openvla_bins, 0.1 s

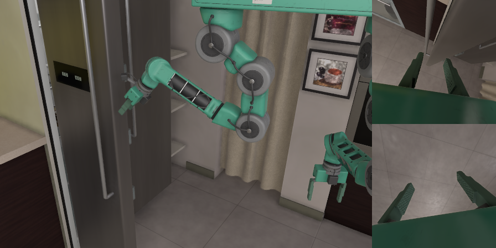R 551 293 1278, -1 91 42, 100 5 -8, 104. L -242 -55 1268, -60 57 57, 41 -39 82, 47. Base. Camera 1683, 2 -90 -44

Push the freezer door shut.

128 128 128 128 128 128 255 128 128 128 128 128 128 115 115 131 128
